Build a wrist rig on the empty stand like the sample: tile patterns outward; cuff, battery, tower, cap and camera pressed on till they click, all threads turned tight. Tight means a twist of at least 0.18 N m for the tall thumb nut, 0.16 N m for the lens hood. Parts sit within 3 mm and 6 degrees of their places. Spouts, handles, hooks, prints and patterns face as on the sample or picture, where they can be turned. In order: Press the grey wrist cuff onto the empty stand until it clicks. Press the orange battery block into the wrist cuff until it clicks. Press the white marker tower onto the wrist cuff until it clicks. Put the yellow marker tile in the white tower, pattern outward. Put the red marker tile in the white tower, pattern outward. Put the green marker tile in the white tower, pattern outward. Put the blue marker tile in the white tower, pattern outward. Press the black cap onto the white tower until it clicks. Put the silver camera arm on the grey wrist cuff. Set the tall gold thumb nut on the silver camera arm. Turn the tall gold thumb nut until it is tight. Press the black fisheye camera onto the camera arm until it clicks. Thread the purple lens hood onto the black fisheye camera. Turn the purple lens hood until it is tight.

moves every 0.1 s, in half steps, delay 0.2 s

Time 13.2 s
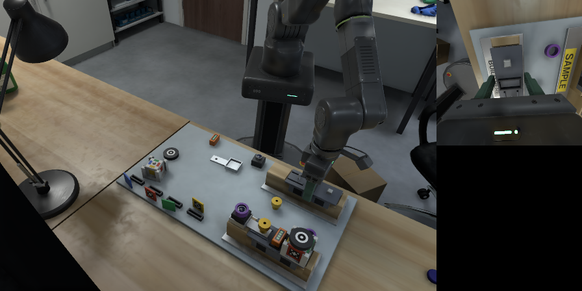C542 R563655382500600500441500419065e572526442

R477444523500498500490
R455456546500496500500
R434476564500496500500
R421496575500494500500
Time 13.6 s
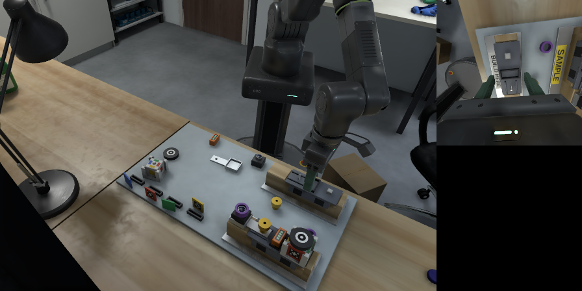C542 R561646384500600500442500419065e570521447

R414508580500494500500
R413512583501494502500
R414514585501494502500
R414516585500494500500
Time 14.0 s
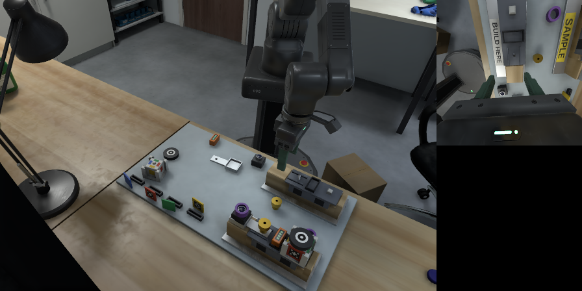C542 R542645401500600500446500416065e559513456

R414516584500494500500
R413516583501494502500
R415514582501494502500
R415516582501494502500
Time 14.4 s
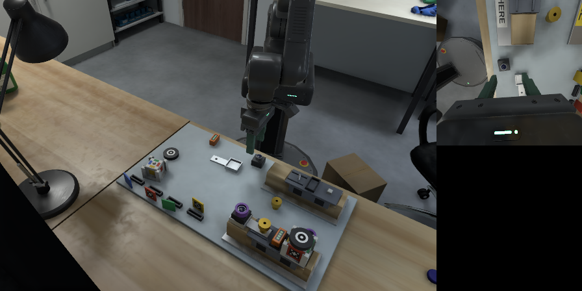C542 R523648419500600500450500414055e547511461

R422518577501494502500
R431522568500494500500
R450522550
R474518529
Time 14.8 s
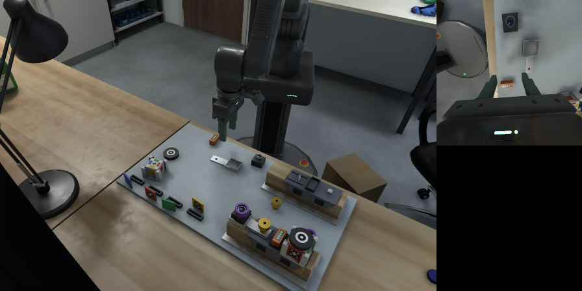C542 R506652435500600500454500411055e535511465

R491512512
hold
R501500502
hold
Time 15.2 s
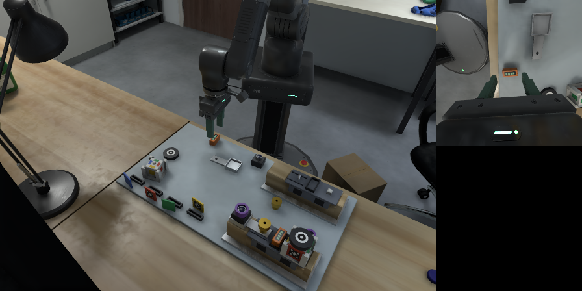C542 R500656441500600500454500411055e531513464

hold
hold
hold
R502498499
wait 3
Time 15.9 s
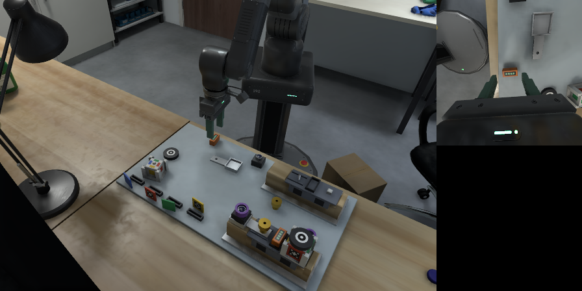C542 R500656441500600500454500411055e531513464

R500508500
R500518500
R500528500
R500534500
R500528500
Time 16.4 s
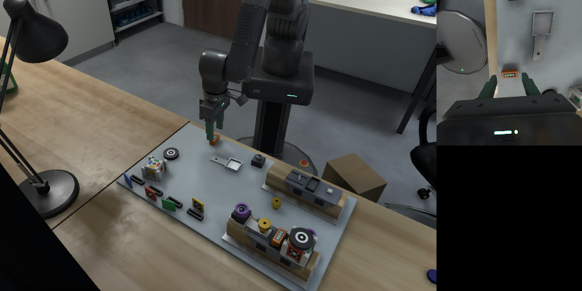C542 R500660440500600500454500411055e529516461

R501518502
hold
hold
hold
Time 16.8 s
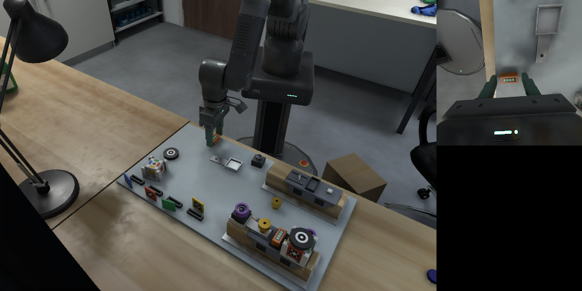C542 R500664440500600500454500411055e527519458

R500500500500500500460
R500500500500500500460
R503498501500500500460
hold
R501498502501500502462
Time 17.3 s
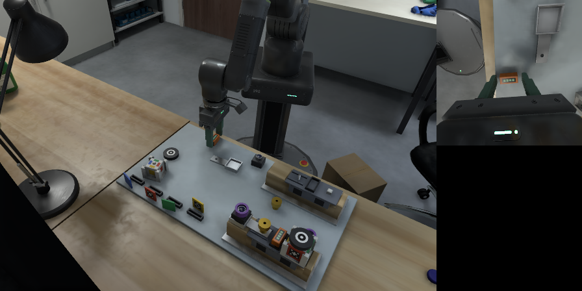C542 R500664440500600500454500411046e527519458

R501500502
R503500501500500500500
hold
hold
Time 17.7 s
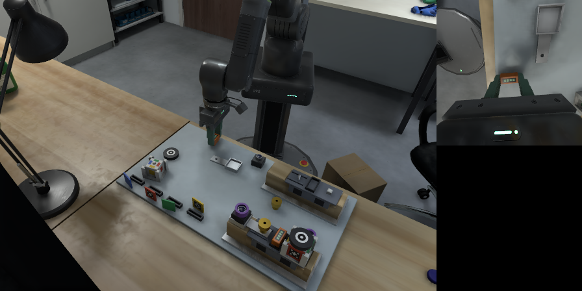C542 R500664440500600500454500411038e528519458

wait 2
R501488502
R501474502
R503454501
R507440495
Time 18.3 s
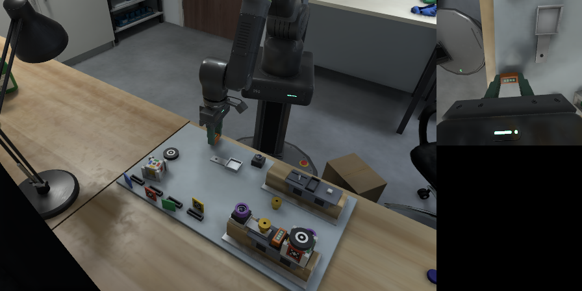C542 R500662440500600500454500411038e529517459

R525442480
R545452460500502500500
R566466440500504500500
R582476426500506500500
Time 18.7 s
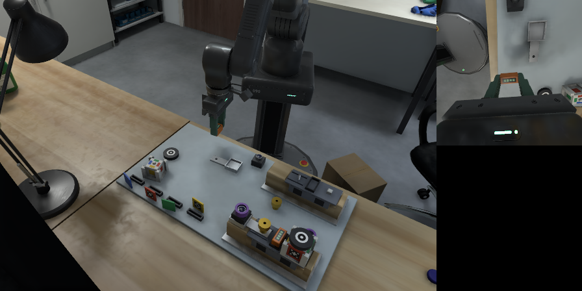C542 R505650436500600500454500411038e537510466

R588480419500506500500
R590482419499504498500
R590484419499504498500
R590482419499506498500
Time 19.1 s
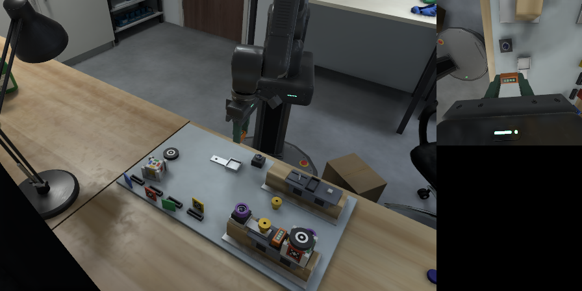C542 R521646421499600501451500413038e546509463

R590482419499506498500
R588482419498506501500
R588484419498506501500
R587488422499504498500
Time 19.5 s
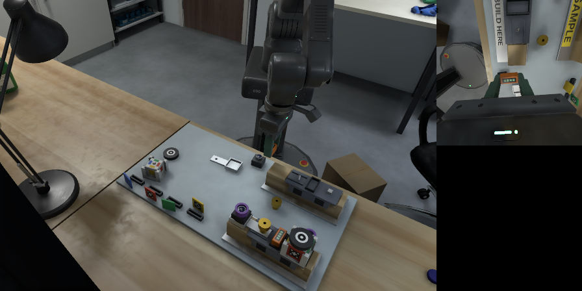C542 R542642400499600500447500415038e560512457

R580500426499504498500
R567510438499504498500
R543516461
R521514482
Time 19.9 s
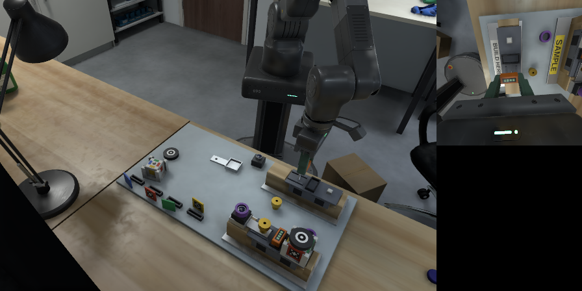C542 R560642384500600501444500417038e569519450

R507508495
hold
hold
hold
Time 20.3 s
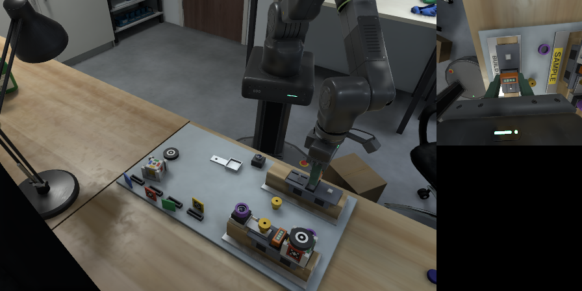C542 R562644382500600500444500417038e571521448

hold
hold
R497498503
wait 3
R498504501
R498510501500502500500
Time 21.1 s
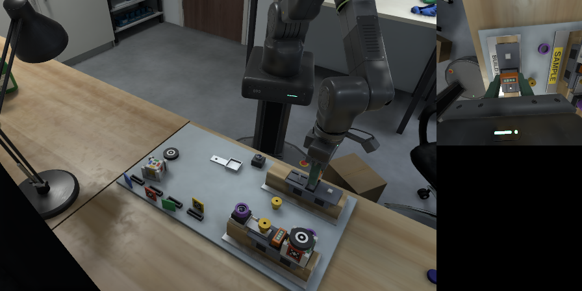C542 R562644382500600500444500417038e571521448

R498514501
R499518503
R499520503
R499520503
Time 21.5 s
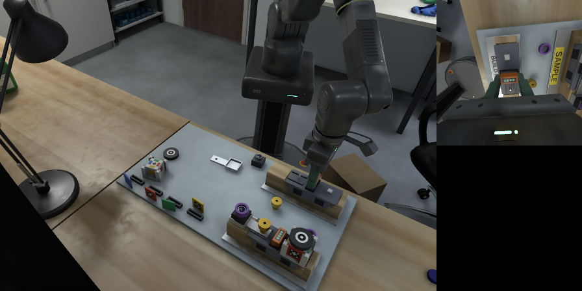C542 R562648382500600500443500418038e571523446

R499520503
R499522503
R499526503
R499530503
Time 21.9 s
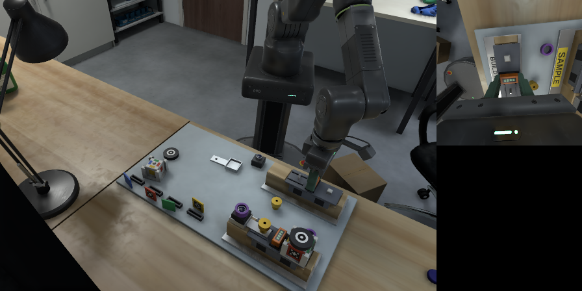C542 R562650382500600500443500418038e571524445

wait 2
R499522503
R499514503
R499504503
R499496503
